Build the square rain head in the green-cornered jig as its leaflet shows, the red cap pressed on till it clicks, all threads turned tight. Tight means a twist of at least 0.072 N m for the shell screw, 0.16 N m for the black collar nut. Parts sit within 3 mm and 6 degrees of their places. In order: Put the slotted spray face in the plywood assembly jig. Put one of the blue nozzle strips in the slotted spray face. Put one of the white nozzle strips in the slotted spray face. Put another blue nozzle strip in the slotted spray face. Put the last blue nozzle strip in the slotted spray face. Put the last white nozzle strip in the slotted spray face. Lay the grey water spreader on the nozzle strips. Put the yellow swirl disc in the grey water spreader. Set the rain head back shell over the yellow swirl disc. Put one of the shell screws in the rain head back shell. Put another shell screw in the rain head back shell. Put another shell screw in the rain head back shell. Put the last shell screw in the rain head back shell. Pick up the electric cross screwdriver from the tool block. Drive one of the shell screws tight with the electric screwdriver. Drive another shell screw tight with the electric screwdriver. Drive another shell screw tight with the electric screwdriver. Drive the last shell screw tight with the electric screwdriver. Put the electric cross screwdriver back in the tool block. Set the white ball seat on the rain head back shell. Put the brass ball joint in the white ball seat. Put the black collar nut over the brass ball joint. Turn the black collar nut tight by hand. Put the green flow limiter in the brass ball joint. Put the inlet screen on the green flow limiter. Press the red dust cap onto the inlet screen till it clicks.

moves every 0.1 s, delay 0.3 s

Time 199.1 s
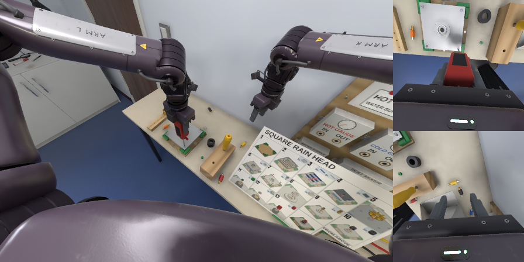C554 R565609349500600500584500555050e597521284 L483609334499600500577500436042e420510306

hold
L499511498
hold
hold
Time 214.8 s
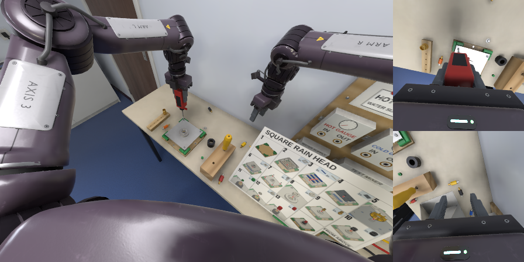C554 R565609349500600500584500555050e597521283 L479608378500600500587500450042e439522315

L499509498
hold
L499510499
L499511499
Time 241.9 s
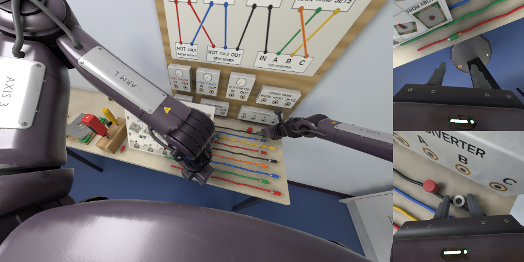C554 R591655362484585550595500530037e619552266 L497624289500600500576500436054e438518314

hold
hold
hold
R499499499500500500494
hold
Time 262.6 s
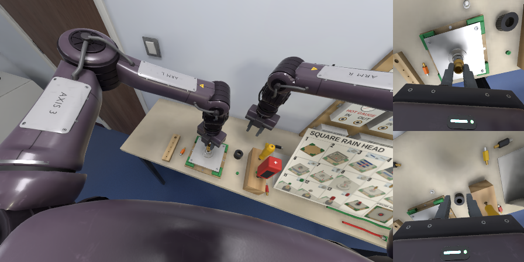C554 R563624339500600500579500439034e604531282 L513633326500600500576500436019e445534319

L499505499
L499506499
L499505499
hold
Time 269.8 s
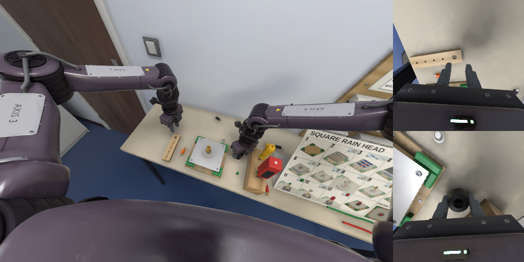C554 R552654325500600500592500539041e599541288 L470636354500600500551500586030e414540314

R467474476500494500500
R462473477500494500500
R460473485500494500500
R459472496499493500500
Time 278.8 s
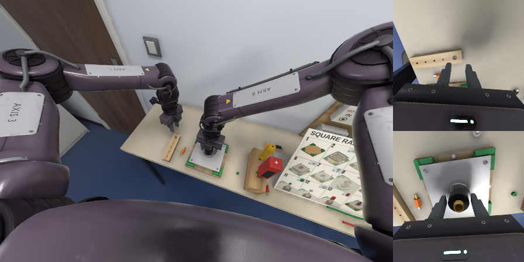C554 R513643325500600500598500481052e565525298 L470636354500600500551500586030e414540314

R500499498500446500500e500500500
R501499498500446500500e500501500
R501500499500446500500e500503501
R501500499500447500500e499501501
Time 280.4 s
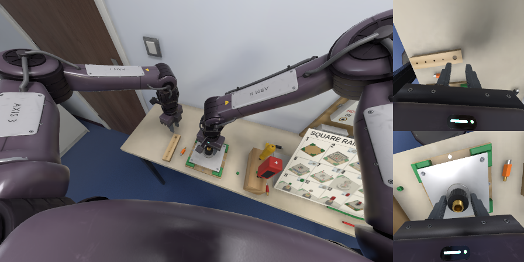C554 R513643325500600500411500546052e562522298 L470636354500600500551500586030e414540314

hold
hold
R501500499500500500494
R501500499500500500494
R501499499500500501494
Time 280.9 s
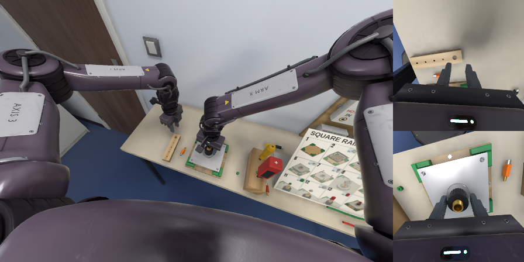C554 R513643325500600500411500546046e562522297 L470636354500600500551500586030e414540314

hold
R500499499500504500500
R500499499500523500494
R500499499500544500500
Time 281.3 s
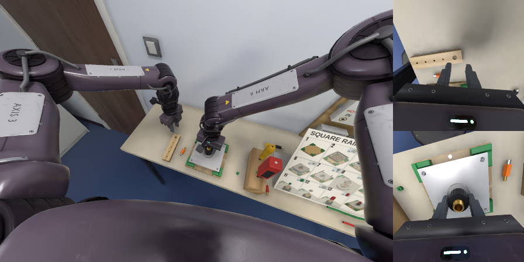C554 R513643325500600500411500546042e562522297 L470636354500600500551500586030e414540314

R500499499500553500500
R500499498500554500500
R500499498500554500500
R500499499500555500500
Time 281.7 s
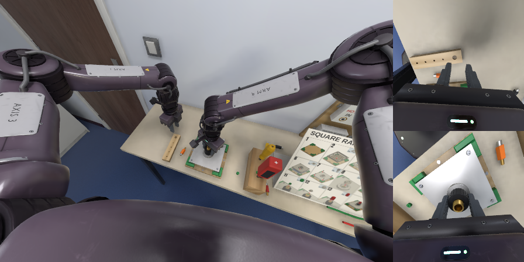C554 R513643325500600500449500586041e566527299 L470636354500600500551500586030e414540314

R500499499500555500500
R500499499500554500500e506515502
R500499498500554500500
R500499498500554500500
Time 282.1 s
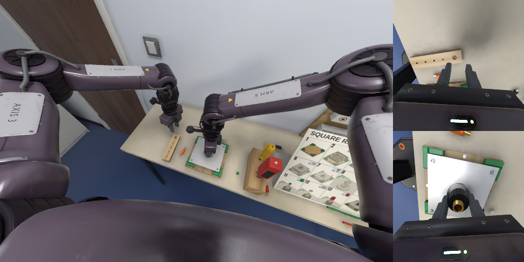C554 R513643325500600500529500596041e571535300 L470636354500600500551500586030e414540314

R500499499500555500500
R500499499500555500500
R500499499500554500500
R500499498500554500500e502509500
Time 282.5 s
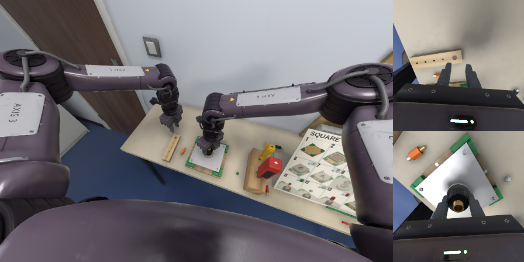C554 R513644325500600500590500544041e575542300 L470637354500600500551500586030e414540314

R500499498500555500500e500501500
R500499498500555500500e500501500
R500499498500554500500e500499500
R500499499500554500500e498501501
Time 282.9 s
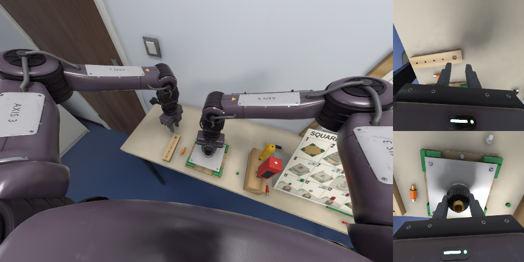C554 R513643325500600500593500463041e576545300 L470636354500600500551500586030e414539314

R500499499500554500500e498499501
R501499499500554500500e500500500
R501498498500555500500e500500500
R501498499500555500500e501502500
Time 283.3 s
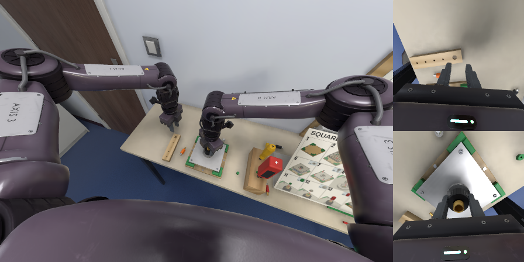C554 R513644325500600500536500407041e576545300 L470636354500600500551500586030e414540314

R500499499500554500500e498499501
R500498499500554500500e500502501
R500498499500555500500e499500500 Le501502501
R500498499500555500500
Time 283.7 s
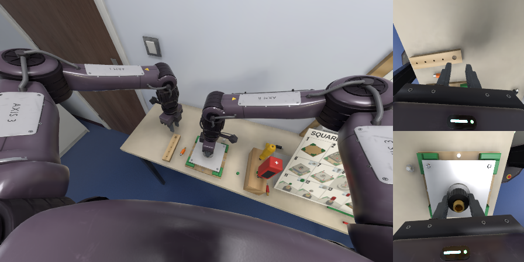C554 R513643325500600500455500411041e576545300 L470636354500600500551500586030e414540314

R500498499500555500500e503510500
R500498499500551501500
R501498498500531500500
R501498498500511500500
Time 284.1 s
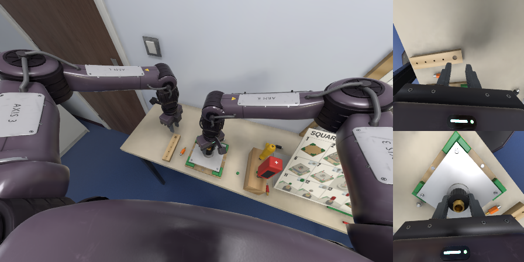C554 R513643325500600500404500473041e577548300 L470636354500600500551500586030e414540314

hold
hold
hold
hold
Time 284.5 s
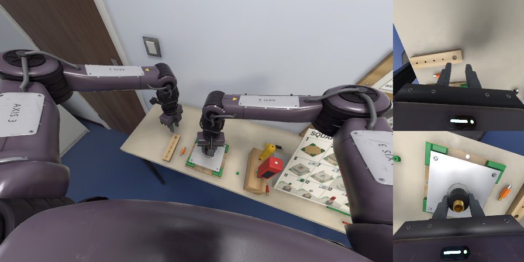C554 R513644325500600500400500501041e578550299 L470636354500600500551500586030e414540314

R500497498
hold
hold
hold
R501497499500500500511
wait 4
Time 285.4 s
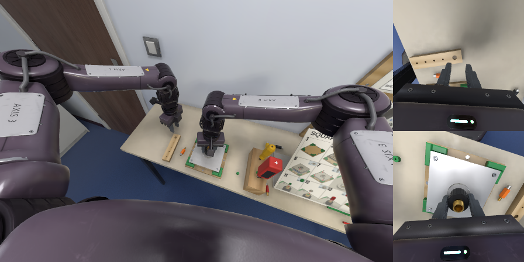C554 R513644325500600500400500500041e577550299 L470636354500600500551500586030e414540314

hold
R501500499500488500500
R500500498500466500500
R500499498500451500500e496486501
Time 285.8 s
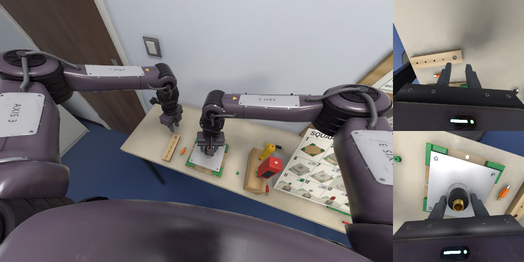C554 R513643325500600500400500501052e578550300 L470636354500600500551500586030e414540314

R501499499500446500500
R501499499500446500500
R500499498500446501500e493486501
R501499499500446500500
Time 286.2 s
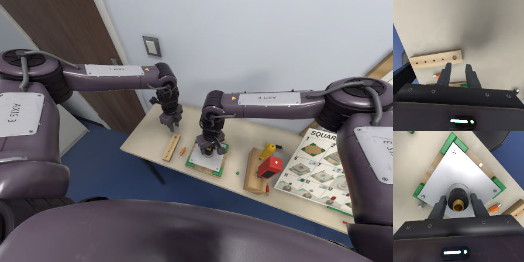C554 R513642325500600500420500440052e576544300 L470635354500600500551500586030e414539314

R501500499501446500500
R501500499500446500500e493484499
R500499499500445500500
R500498499500446500500
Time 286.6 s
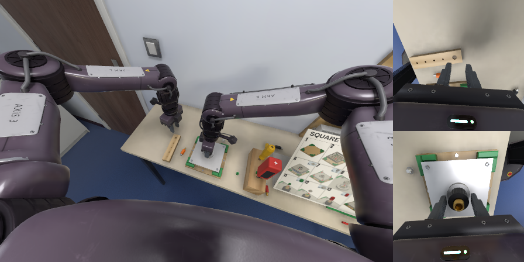C554 R513644325500600500490500401052e574539300 L470637354500600500551500586030e414540314

R501499498500446500500e491483498
R501499498500446500500
R501499499500446500500
R501499499500446501500
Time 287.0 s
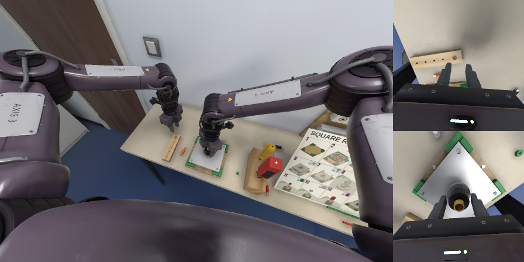C554 R513643325500600500566500425052e569531299 L470636354500600500551500586030e414540314

R501499499500446501500e492493499
R501499499500446500500e496497500
R501499499501446500500e497499500
R501500499501446500500e499500500
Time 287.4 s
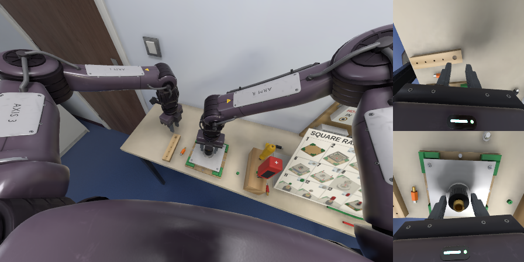C554 R513643325500600500600500498052e565525298 L470636354500600500551500586030e414540314

R501500499500446500500e500503501
R500500498500446500500e500502501
R500499498500446500500e500502501
R501499499500446500500e499500500
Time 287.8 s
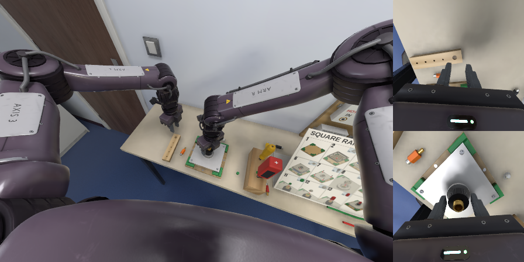C554 R513643325500600500569500572052e565525298 L470636354500600500551500586030e414540314

R501499499500446500500e499500500
R501499499500445500500e499503501
R501500499500445500500e499502501
R501500499500446500500e497500500
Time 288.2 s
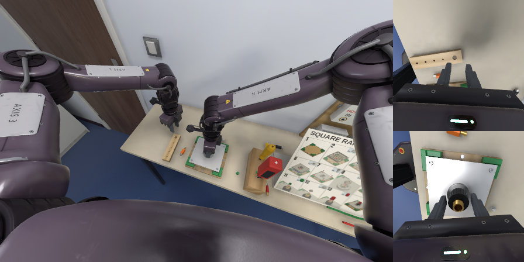C554 R513643325500600500494500600052e565525298 L470636354500600500551500586030e414540314

R501499498500446500500
R500499498500458500500
R501499499500480500500
R501499499
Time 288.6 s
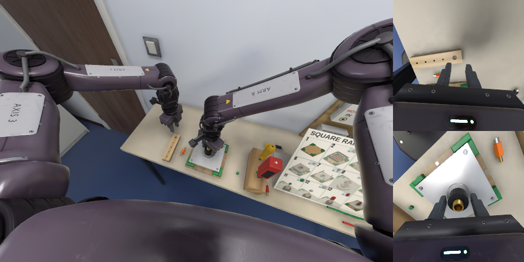C554 R513643325500600500422500563052e563523298 L470636354500600500551500586030e414540314

hold
hold
hold
hold
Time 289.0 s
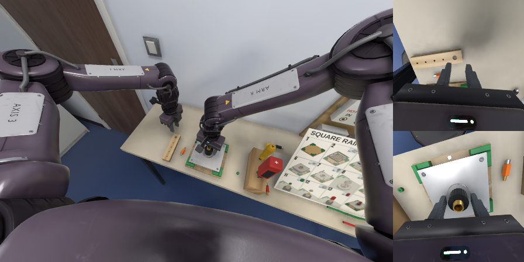C554 R513643325500600500412500548052e562521297 L470636354500600500551500586030e414540314

R500500499
R500501499
hold
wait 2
R501499499500500500494
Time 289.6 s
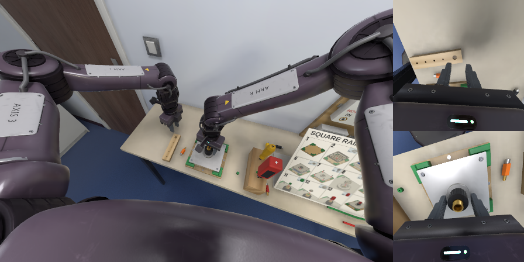C554 R513643325500600500412500548052e562522297 L470636354500600500551500586030e414540314

hold
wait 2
R501499499500500500494
hold
R500499499500500500494
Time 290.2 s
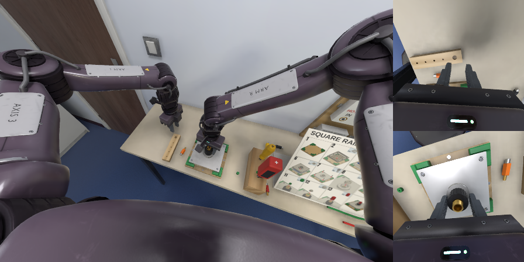C554 R513643325500600500412500548046e562522297 L470636354500600500551500586030e414540314

hold
R500499499500500501494
hold
R500499499500512500500
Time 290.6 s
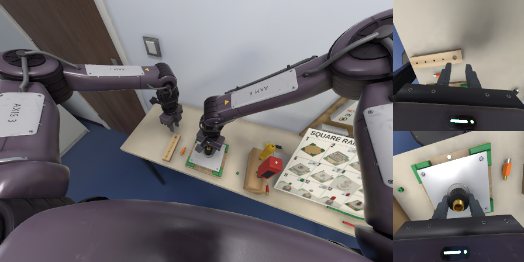C554 R513643325500600500412500548041e562522298 L470636354500600500551500586030e414540314

R500499499501534500500
R500499499501550500500
R500499499500554500500
R500499499500554501500
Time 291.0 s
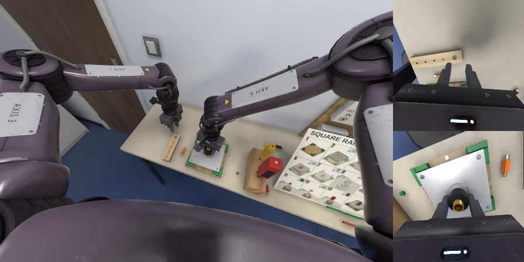C554 R513643325500600500426500568041e564524298 L470636354500600500551500586030e414540314

R500499499500554501500
R500499499500555500500
R500499499500555500500
R500499499500554501500
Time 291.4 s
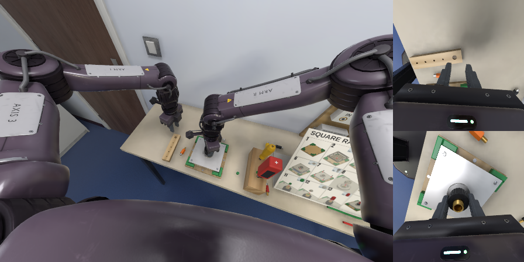C554 R513643325500600500499500600041e569531299 L470636354500600500551500586030e414540314

R500499499501554500500e507514501
R500499499501554500500
R500499499500554500500
R500499499500554500500
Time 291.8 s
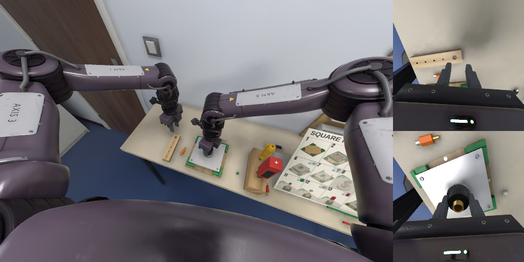C554 R513643325500600500573500568041e573539300 L470636354500600500551500586030e414540314

R500499499501554500500
R500499499500554500500e502503500
R500499499500555500500
R500499499500555500500e500498500
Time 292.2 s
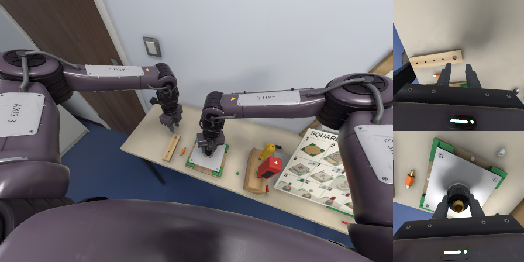C554 R513643325500600500600500493041e576546300 L470636354500600500551500586030e414540314

R500499498500554500500
R500499498500554500500e498499501
R500499498500554500500e499499501 Le504500502
R500499499500554500500e499497500
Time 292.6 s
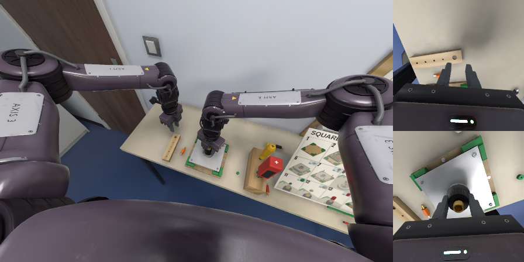C554 R513642325500600500562500422041e576545300 L470635354500600500551500586030e414539314

R500498498500554500500e500502500
R500498498500554500500e500499500
R500498499500554500500e501501501
R501498499500555500500e499500500
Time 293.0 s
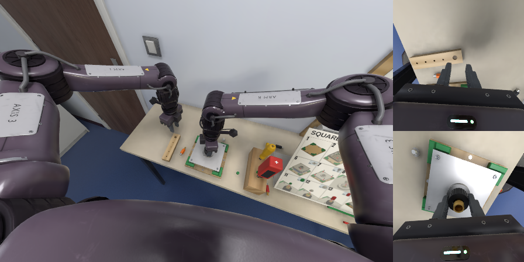C554 R513643325500600500484500401041e576545300 L470635354500600500551500586030e414540314

R501499499500555500500e501501500
R500498498500554500500
R500498499500554500500e504512501
R500498499500542501500
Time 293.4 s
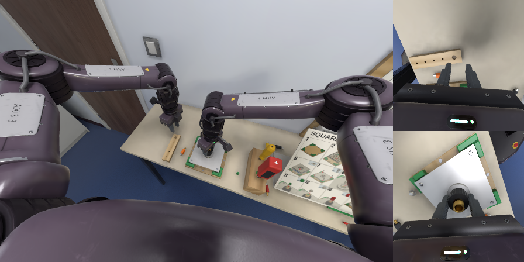C554 R513642325500600500417500445041e576545300 L470635353500600500551500586030e414540314

R501498499501520500500
R500498499500505500500
hold
hold
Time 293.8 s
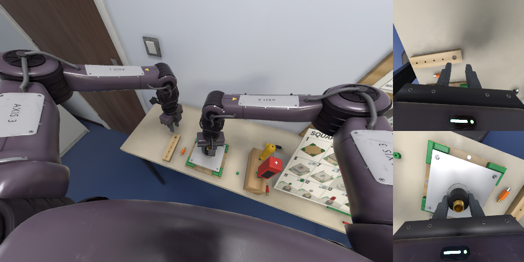C554 R513643325500600500400500500041e577550300 L470636354500600500551500586030e414540314

hold
R500498499500500500511
hold
hold
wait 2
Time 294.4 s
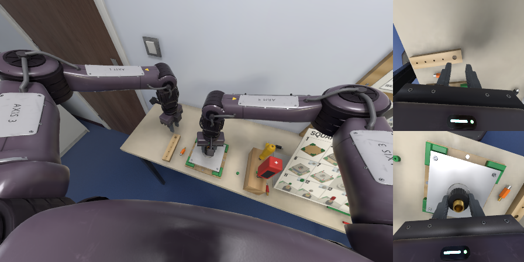C554 R513643325500600500400500500041e577550300 L470636354500600500551500586030e414540314

hold
R502500498500488500500
R502499498500467500500
R501499498501453500500e496486501
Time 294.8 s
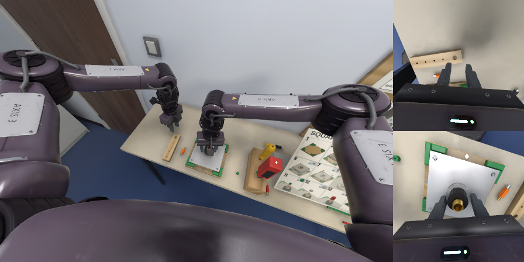C554 R513643326500600500400500500052e577550300 L470636354500600500551500586030e414540314

R500500499501449500500
R500499499500448500500
R501499499500447500500e495485500
R501499499500448500500
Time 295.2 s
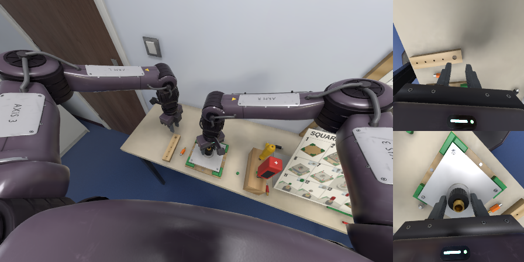C554 R513644325500600501419501442052e576545300 L470636354500600500551500586030e414540314

R501499499500448500500
R501499499500448500500e492486500
R501499498500448500500
R500499498500448500500
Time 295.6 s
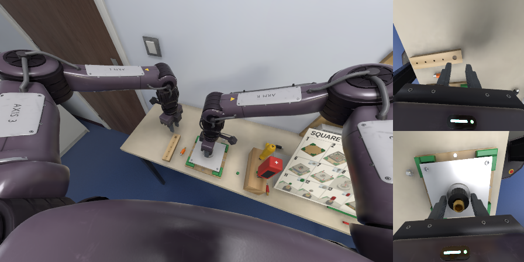C554 R513643325500600500485500401052e574539300 L470636354500600500551500586030e414540314

R500500499500448500500e489485499
R501500499500448500500
R501499499500448500500
R501499499500448500500e488485498
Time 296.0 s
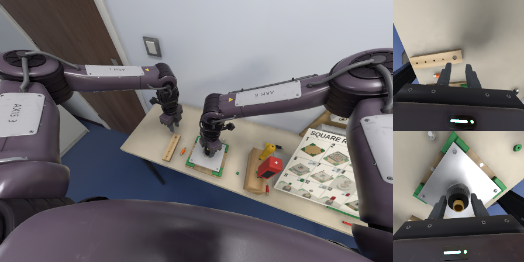C554 R513643325500600500560500420052e570532300 L470636354500600500551500586030e414540314

R501499499500448501500
R501499498500448501500e496495499
R501499499501448500500e502504501
R501499499501448500500e501503501
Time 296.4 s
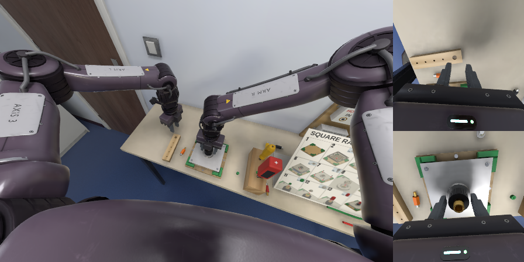C554 R513643325500600500599500487052e565525298 L470636354500600500551500586030e414540314

R501500499500448500500e498500500
R500499498500447500500e498501500
R500499499500448500500e500503501
R501499499500460500500e502506502
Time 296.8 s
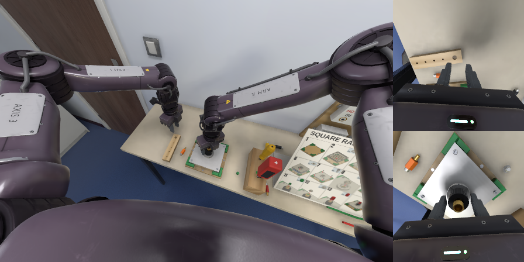C554 R513643325500600500579500561052e565525298 L470636354500600500551500586030e414540314

R501500499500481500500
hold
hold
hold
